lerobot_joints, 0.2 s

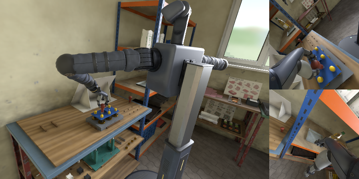R joints 99 107 -92 129 -101 62 -158, 391 -431 381, 0 0 -100, 100 5 0, 96, tips 15 -12 123, 21 106 124, 4 106 125, -13 107 122, -28 104 102. L joints 69 72 -102 109 110 -39 -67, 393 260 155, 1 1 -100, -11 99 0, 29, tips 15 -25 124, 24 -69 125, 6 -69 125, -10 -43 56, -22 -42 51. Torso joints 868. Base. Camera -451 680 632, 72 -61 -33, -61 -79 12
{"right_j1.pos": 99.3, "right_j2.pos": 107.0, "right_j3.pos": -91.6, "right_j4.pos": 128.7, "right_j5.pos": -100.5, "right_j6.pos": 62.3, "right_j7.pos": -158.3, "right_grip.pos": 100, "right_thumb_x.pos": 15.0, "right_thumb_y.pos": -12.1, "right_thumb_z.pos": 123.1, "right_index_x.pos": 21.1, "right_index_y.pos": 105.7, "right_index_z.pos": 124.2, "right_middle_x.pos": 4.0, "right_middle_y.pos": 106.3, "right_middle_z.pos": 125.3, "right_ring_x.pos": -12.5, "right_ring_y.pos": 106.7, "right_ring_z.pos": 121.6, "right_little_x.pos": -28.1, "right_little_y.pos": 104.4, "right_little_z.pos": 102.2, "left_j1.pos": 68.9, "left_j2.pos": 72.0, "left_j3.pos": -102.1, "left_j4.pos": 108.9, "left_j5.pos": 109.9, "left_j6.pos": -39.4, "left_j7.pos": -67.1, "left_grip.pos": 30, "left_thumb_x.pos": 15.4, "left_thumb_y.pos": -25.1, "left_thumb_z.pos": 124.3, "left_index_x.pos": 23.9, "left_index_y.pos": -69.1, "left_index_z.pos": 125.4, "left_middle_x.pos": 5.9, "left_middle_y.pos": -68.5, "left_middle_z.pos": 125.0, "left_ring_x.pos": -10.4, "left_ring_y.pos": -42.5, "left_ring_z.pos": 55.7, "left_little_x.pos": -21.9, "left_little_y.pos": -42.0, "left_little_z.pos": 50.9, "t1.pos": 867.5, "forward.pos": 0.0, "left.pos": 0.0, "turn_left.pos": 0.0}

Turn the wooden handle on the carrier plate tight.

{"right_j1.pos": 99.3, "right_j2.pos": 107.0, "right_j3.pos": -91.6, "right_j4.pos": 128.7, "right_j5.pos": -100.5, "right_j6.pos": 62.3, "right_j7.pos": -158.3, "right_grip.pos": 100, "right_thumb_x.pos": 14.9, "right_thumb_y.pos": -12.0, "right_thumb_z.pos": 123.1, "right_index_x.pos": 21.1, "right_index_y.pos": 105.6, "right_index_z.pos": 124.2, "right_middle_x.pos": 3.9, "right_middle_y.pos": 106.3, "right_middle_z.pos": 125.3, "right_ring_x.pos": -12.6, "right_ring_y.pos": 106.7, "right_ring_z.pos": 121.6, "right_little_x.pos": -28.2, "right_little_y.pos": 104.3, "right_little_z.pos": 102.2, "left_j1.pos": 68.7, "left_j2.pos": 65.1, "left_j3.pos": -98.6, "left_j4.pos": 100.9, "left_j5.pos": 116.0, "left_j6.pos": -57.7, "left_j7.pos": -90.2, "left_grip.pos": 14, "left_thumb_x.pos": 15.7, "left_thumb_y.pos": -38.0, "left_thumb_z.pos": 121.3, "left_index_x.pos": 22.7, "left_index_y.pos": -60.7, "left_index_z.pos": 123.5, "left_middle_x.pos": 5.9, "left_middle_y.pos": -63.0, "left_middle_z.pos": 123.1, "left_ring_x.pos": -10.8, "left_ring_y.pos": -42.8, "left_ring_z.pos": 55.2, "left_little_x.pos": -21.2, "left_little_y.pos": -41.2, "left_little_z.pos": 51.7, "t1.pos": 867.6, "forward.pos": 0.0, "left.pos": 0.0, "turn_left.pos": 0.0}
